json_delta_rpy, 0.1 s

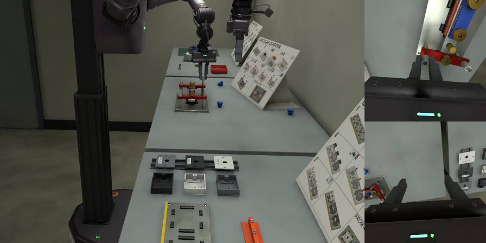R 494 -350 1155, 0 0 -100, -10 -100 0, 79. L 396 146 956, 0 0 -100, -99 -17 0, 14. Base. Camera 334 -1593 1390, -2 93 -36, 100 3 2

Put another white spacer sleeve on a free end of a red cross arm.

{"left": {"position": {"x": 0.4, "y": 0.6, "z": -5.5}, "grip": 0.04}}
